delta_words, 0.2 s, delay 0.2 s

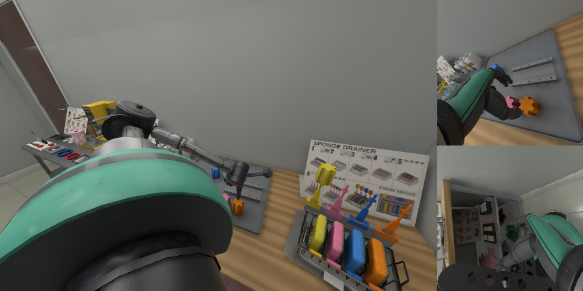R 150 720 -264, 11 9 99, 71 69 -14, 96, tips 15 -12 123, 21 106 124, 4 106 125, -13 107 122, -28 104 102. L 61 486 469, 0 100 6, 5 6 -100, 65, tips 15 -7 124, 24 -87 125, 6 -86 125, -10 -40 66, -21 -39 59. Base. Head 63 28. Camera 1421, -2 49 87, 100 4 0

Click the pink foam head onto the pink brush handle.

R right 0t500500500i500500500m500500500r500500500l500500500 L left 53 down 32 away 10 ccw 2 open 1t500500500i500500500r500500499l500500500 B500500500 E499500
